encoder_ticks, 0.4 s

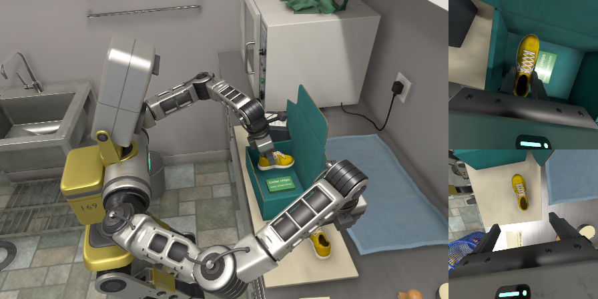R joints 109 48 -82 64 -79 105 -70, 530 -332 1093, 11 18 -98, 99 0 11, 101. L joints 100 16 -85 89 -97 92 69, 499 17 1007, 31 -1 -95, -5 -100 0, 29. Torso joints 351. Base. Camera 225 -728 1746, 12 74 -66, 98 -21 -6
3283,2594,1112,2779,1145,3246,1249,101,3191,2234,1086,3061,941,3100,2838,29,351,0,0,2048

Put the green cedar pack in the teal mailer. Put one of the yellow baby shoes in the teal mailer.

3187,2623,1101,2849,1119,3139,1262,101,3152,2237,1059,3079,903,3064,2856,22,351,0,0,2048
